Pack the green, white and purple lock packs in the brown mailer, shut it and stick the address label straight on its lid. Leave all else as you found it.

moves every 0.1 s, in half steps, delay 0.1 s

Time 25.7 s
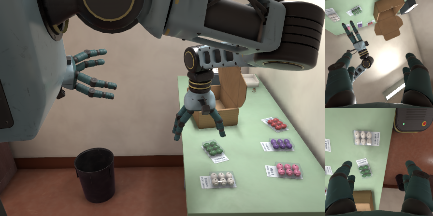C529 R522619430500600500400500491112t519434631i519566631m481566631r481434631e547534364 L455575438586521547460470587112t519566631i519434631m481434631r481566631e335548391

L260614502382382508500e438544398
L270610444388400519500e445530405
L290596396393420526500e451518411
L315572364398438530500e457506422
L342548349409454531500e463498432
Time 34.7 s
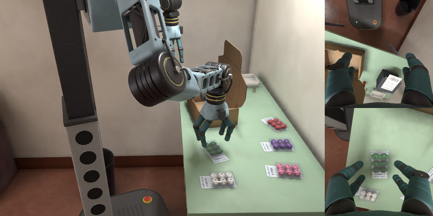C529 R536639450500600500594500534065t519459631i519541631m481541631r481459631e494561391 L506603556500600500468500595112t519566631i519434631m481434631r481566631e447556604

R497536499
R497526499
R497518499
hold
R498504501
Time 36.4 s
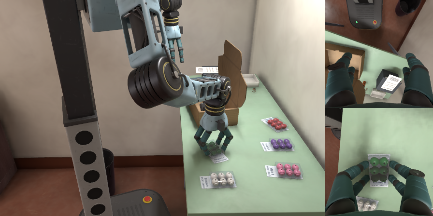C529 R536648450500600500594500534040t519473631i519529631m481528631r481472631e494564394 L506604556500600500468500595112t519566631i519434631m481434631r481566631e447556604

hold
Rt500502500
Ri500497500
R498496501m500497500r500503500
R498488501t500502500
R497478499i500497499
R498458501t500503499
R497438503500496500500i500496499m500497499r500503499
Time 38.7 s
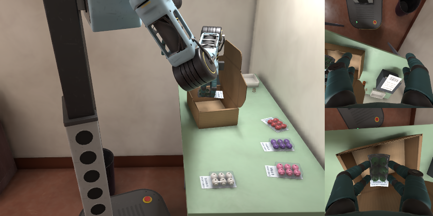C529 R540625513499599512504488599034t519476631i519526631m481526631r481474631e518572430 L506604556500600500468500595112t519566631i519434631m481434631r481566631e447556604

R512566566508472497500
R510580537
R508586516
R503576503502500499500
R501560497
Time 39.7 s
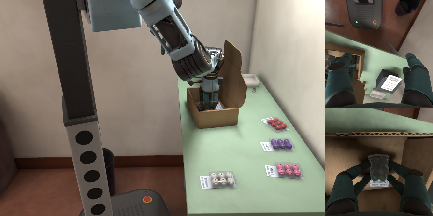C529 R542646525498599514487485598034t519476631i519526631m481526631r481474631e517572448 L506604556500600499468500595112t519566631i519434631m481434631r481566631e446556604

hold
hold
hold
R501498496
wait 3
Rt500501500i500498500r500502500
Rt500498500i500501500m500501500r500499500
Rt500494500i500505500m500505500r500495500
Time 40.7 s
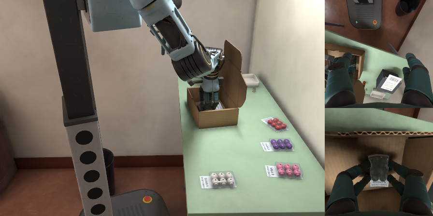C529 R542646525498599515488485598034t519475631i519526631m481526631r481474631e517572447 L506604556500600499468500595112t519566631i519434631m481434631r481566631e446556604

Rt500491500i500508500m500508500r500492500
Rt500492500m500507500r500493500
hold
hold
hold
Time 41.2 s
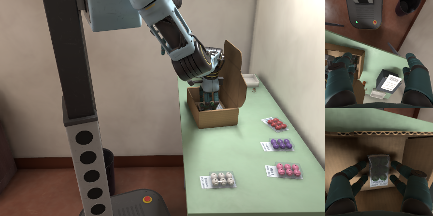C529 R542646525498599515488485598052t519466631i519534631m481534631r481466631e517572447 L506604556500600499468500595112t519566631i519434631m481434631r481566631e446556604

hold
hold
R497488499t500494500i500507500m500507500r500493500
R495474497
R492448496
R491428492
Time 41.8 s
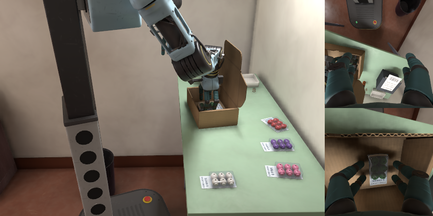C529 R542644525498599515488485598062t519460631i519539631m481539631r481461631e517572447 L506604556500600499468500595112t519566631i519434631m481434631r481566631e446556604

R490412482
R489408466498500501500
R489422436496500499500
R492442406492500501500
R491466374489500499500
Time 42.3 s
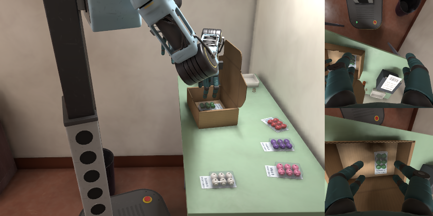C529 R540627518499599514488486598065t519460631i519541631m481541631r481459631e519571438 L506604557500600499468501595112t519566631i519434631m481434631r481566631e446556604

R495484352487500500500
R495496339487500500500
R493500334487500500500
R493502334487500500500
R493504334487500500500
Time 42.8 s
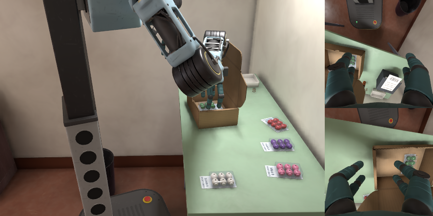C529 R539624486500600506488494599065t519460631i519541631m481541631r481459631e517567413 L506604556500600499468501595112t519566631i519434631m481434631r481566631e446556604

R493510336489502499500
R493514336491504499500
R491520336496506499500
R492524338498508501500
R492526338498510501500
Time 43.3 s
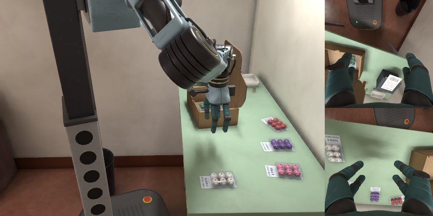C529 R538627451500600501490499600065t519460631i519541631m481541631r481459631e510549386 L506604556500600499468500595112t519566631i519434631m481434631r481566631e446556604

R493526340498510501500
R493522353498508501500
R495520371498508501500
R495514403
R496510432499504498500
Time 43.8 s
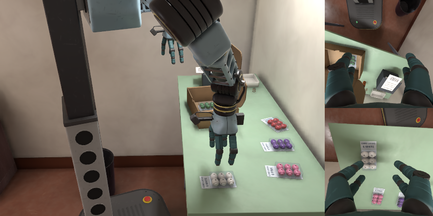C529 R537632420500600500497500600065t519460631i519541631m481541631r481459631e508524375 L506603556500600500468500595112t519566631i519434631m481434631r481566631e446556604

R496504463
hold
hold
R498500501
hold
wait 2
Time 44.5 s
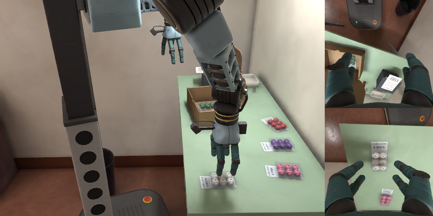C529 R537633413501600500498500600065t519460631i519541631m481541631r481459631e508519374 L506603556500600500468500595112t519566631i519434631m481434631r481566631e447556604

hold
R497498503
hold
R497500503
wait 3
R498504501
R498514501
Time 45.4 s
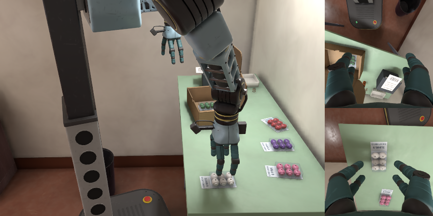C529 R537633414501600500498500600065t519460631i519541631m481541631r481459631e508519374 L506603556500600500468500595112t519566631i519434631m481434631r481566631e447556604

R498528501
R500538500
R498546501
R498548501
R498544501
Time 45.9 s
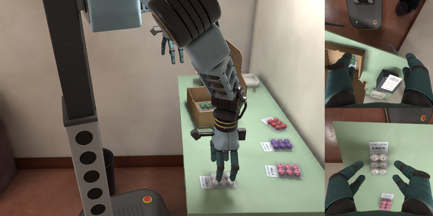C529 R537639414500600500498500600065t519460631i519541631m481541631r481459631e507525375 L506603556500600500468500595112t519566631i519434631m481434631r481566631e447556604

R498538501
R498526501
R498518501
R498508501
hold
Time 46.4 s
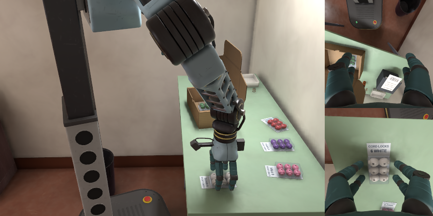C529 R537647414500600500498500600065t519460631i519541631m481541631r481459631e506533376 L506603556500600500468500595112t519566631i519434631m481434631r481566631e447556604

hold
hold
Rt500512500i500488500m500487500r500512500
hold
Rt500512500i500488500m500488500r500512500
Rt500501500i500496500m500497500r500504500
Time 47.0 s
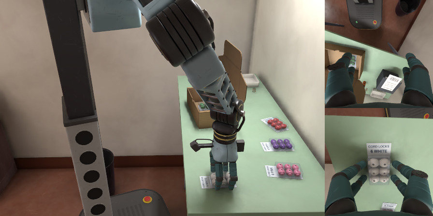C529 R537648414501600500498500600049t519468631i519534631m481533631r481466631e506533377 L506603556500600500468500595112t519566631i519434631m481434631r481566631e447556604

Rt500502500i500497500m500497500r500503500
Rt500502500i500497500m500497500r500503500
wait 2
Rt500502500i500497500m500497500
Rr500503500
Rt500502500
Ri500497499
R498498501m500497499r500503499
R498490501t500502499
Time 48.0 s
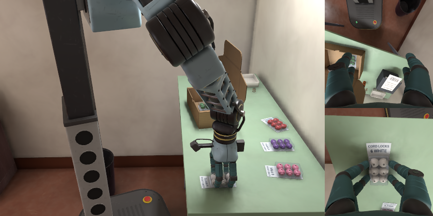C529 R537648414501600500498500600039t519473631i519528631m481528631r481472631e506533377 L506603556500600500468500595112t519566631i519434631m481434631r481566631e447556604

R498476501
R499454504t500502500i500497500
R498438513
R499428536
R499428566501496502500
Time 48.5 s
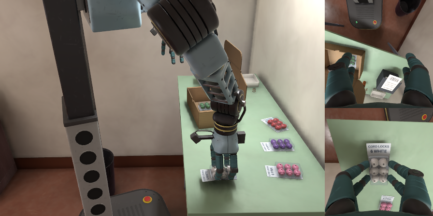C529 R537640415501600500498500600038t519473631i519527631m481527631r481472631e507528375 L506603556500600500468500595112t519566631i519434631m481434631r481566631e447556604

R503440602501494502500
R502454630501492502500
R504464651500490500500t500502500
R505468659500490500500
R506470663499490498500m500497500r500503500
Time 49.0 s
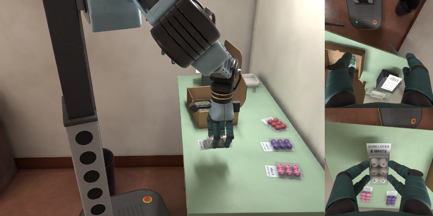C529 R538629439500600500493500600037t519474631i519527631m481527631r481473631e508534378 L506603556500600500468500595112t519566631i519434631m481434631r481566631e447556604

R506472663500492500500
R509474664500494500500t500502499i500497499
R511478663502496499500
R515484664
R517488663501498497500t500502500i500497500
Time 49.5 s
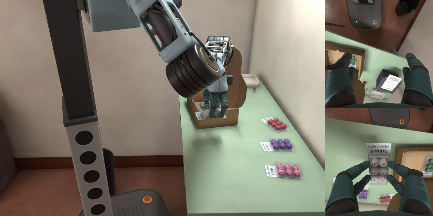C529 R540624474500600500488500599036t519475631i519526631m481526631r481473631e514560399 L506603556500600500468500595112t519566631i519434631m481434631r481566631e447556604

R516492655
R516496642
R512508612
R508524582m500497500r500503500
R505550545
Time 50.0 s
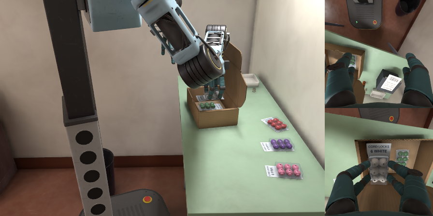C529 R543623504500600499488501599035t519475631i519526631m481526631r481473631e521569429 L506604557500600500468500595112t519566631i519434631m481434631r481566631e447556604

R502572518
R500588500i500497499
R500594494t500502499
R500582494
R500564494
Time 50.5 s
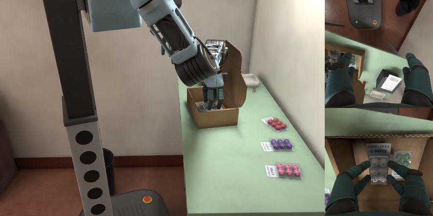C529 R544639508500600500488500599034t519475631i519526631m481525631r481474631e519571437 L506604556500600500468500595112t519566631i519434631m481434631r481566631e446556604

R498542494t500502500
R499526496
hold
hold
Ri500497500
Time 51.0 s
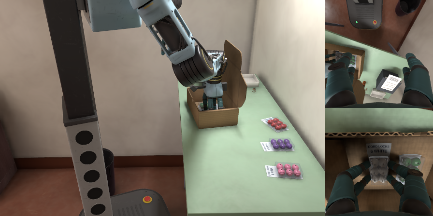C529 R544647508500600500488500599034t519476631i519526631m481525631r481474631e517572439 L506604556500600500468500595112t519566631i519434631m481434631r481566631e446556604

Rm500497499
hold
Rr500503499
Rt500501500i500498500m500499500r500502500
Rt500496500i500503500m500504500r500497500
Rt500492500i500507500m500508500r500493500
Rt500491500i500508500m500509500r500492500
Rt500493500i500507500m500507500r500493500
Ri500504500r500496500
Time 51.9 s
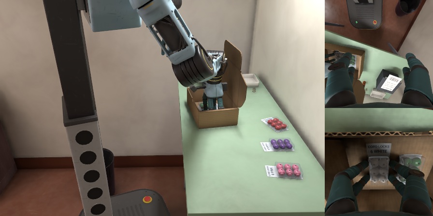C529 R544647508500600500488500599046t519469631i519531631m481531631r481469631e517572439 L506604556500600499468500595112t519566631i519434631m481434631r481566631e446556604

hold
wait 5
R499500496
hold
hold
R499498498
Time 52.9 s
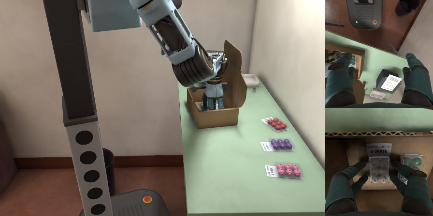C529 R544647508500600500488500599053t519465631i519534631m481534631r481466631e517572438 L506604556500600500468500595112t519566631i519434631m481434631r481566631e446556604

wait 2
R497488499t500494500i500507500m500507500r500493500
R497476499
R493452498t500495500
R491430497
R490412491i500501500m500501500
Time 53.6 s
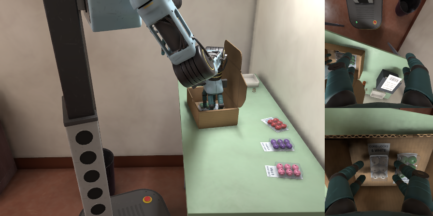C529 R544642508501600500488500599065t519460631i519540631m481540631r481460631e518572437 L506604556500600499468500595112t519566631i519434631m481434631r481566631e446556604

R490406482e519486468
R494418458498502501500
R499434429499504503500
R505460395499508503500
R509478368499508503500
